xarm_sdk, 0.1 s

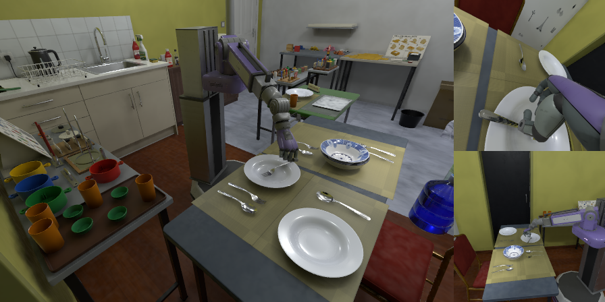R 515 -409 63, -4 3 -100, 67 -74 -5, 5, tips 18 30 104, 18 65 105, 7 36 87, -8 31 78, -18 32 70. Base. Camera 662 -1220 609, -41 74 -53, 89 46 -3
arm.set_servo_cartesian([515.0, -408.7, 63.2, -177.2, 0.9, 42.2])
arm.set_gripper_position(47)
arm.move_thumb(17.9, 30.5, 103.6)
arm.move_index(17.8, 65.0, 105.2)
arm.move_middle(6.6, 36.2, 86.7)
arm.move_ring(-8.5, 31.1, 78.5)
arm.move_little(-18.2, 32.2, 70.1)
base.move(0.0, 0.0, 0.0)

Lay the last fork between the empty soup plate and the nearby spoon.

arm.set_servo_cartesian([497.2, -397.8, 67.7, -177.1, -0.9, 50.2])
arm.move_index(17.5, 65.0, 105.2)
arm.move_middle(6.5, 36.3, 86.9)
arm.move_ring(-8.5, 30.9, 78.1)
arm.move_little(-17.9, 32.4, 70.5)
base.move(0.1, -0.1, 0.0)
